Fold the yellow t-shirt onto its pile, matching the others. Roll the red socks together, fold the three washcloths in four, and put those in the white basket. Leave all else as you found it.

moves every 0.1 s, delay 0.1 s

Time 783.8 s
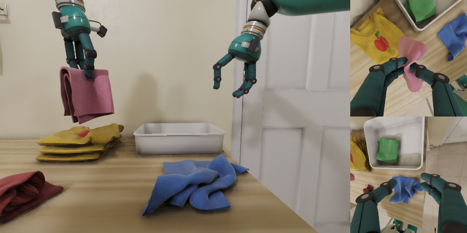C506 R540492362466593513594533508050t500466646i512533647m488533647e599457294 L444483351513599509582494444003t500510643i512490645m488489646e398428282 E500506

R510498493500498498500 L520501510501486496500
R510498493500498498500 L521501510501486496500
R510499493500498497500 L521502510500486496500e514496507
R510499493 L522502510500486495500e515495507
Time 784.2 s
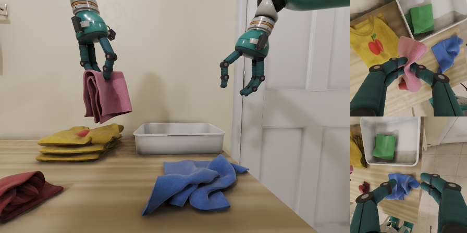C506 R544491360469594512595530511050t500466646i512533647m488533647e601457293 L452483355516598513591490460003t500510643i512490645m488489646e401428285 E500506

R510499493500499499500 L522501510501485495500
R511499493499499499500 L522501510501485496500
R511500492499499498500 L524501509501486496500
R511500492499499498500 L524502509500488495500
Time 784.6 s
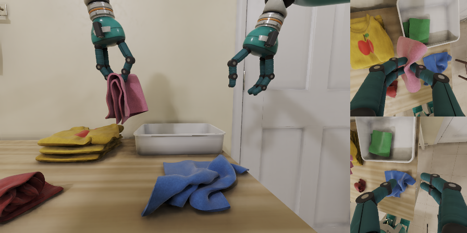C506 R548490356471595511595528513050t500466646i512533647m488533647e605456290 L462484359519597517597484481003t500510643i512490645m488489646e408427287 E500506

R511499492498499499500 L524501508501490493500
R511499492498499499500 L525501508501492492500
R511499492499499498500 L526502507501493491500
R511499491499499498500e507495493 L527502507501493491500
